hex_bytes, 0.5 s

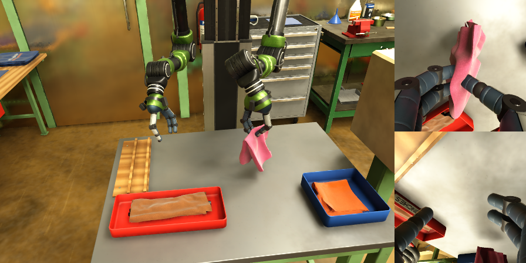R -139 588 908, 23 93 -30, 45 17 87, 70, tips 0 -44 145, 12 43 147, -12 43 147. L 176 544 828, 0 100 0, 76 0 -64, 1, tips 0 9 142, 12 -11 145, -12 -9 144. Base. Camera 1560, -2 54 84, 100 4 0

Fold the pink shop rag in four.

80080080080080080071E80080080080080080080080080072C93570A7BC7F4B88FFF800800800800800800800800800800800800
